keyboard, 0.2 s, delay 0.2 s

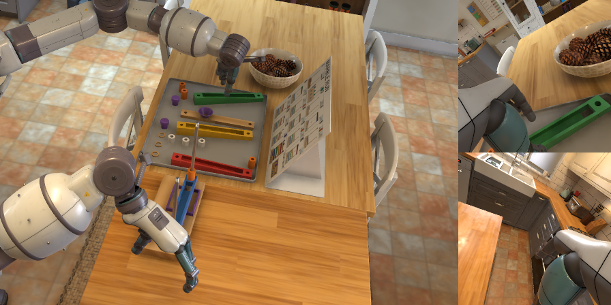R -11 1057 833, 0 100 0, 85 0 -52, 119, tips 21 -14 152, 30 130 154, 6 130 155. L 141 1273 1823, 0 100 -1, 22 -1 -98, 29, tips 21 -24 153, 22 -92 154, 9 -55 93. Base. Camera 1345, 8 65 75, 99 -12 0

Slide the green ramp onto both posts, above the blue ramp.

L> x1
